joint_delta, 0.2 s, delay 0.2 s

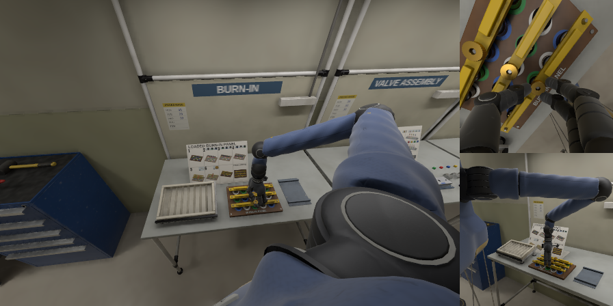R joints 78 77 -111 120 -65 -13 -51, 458 -492 67, -9 4 -100, -100 -1 9, 20, tips 0 -20 175, 15 26 179, -15 18 176. Torso joints 922. Base. Camera 124 -60 888, 62 -45 -64, -59 -81 0

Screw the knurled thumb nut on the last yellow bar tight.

R486504519496498503714483t500521491i500476491m500488496 B500500500
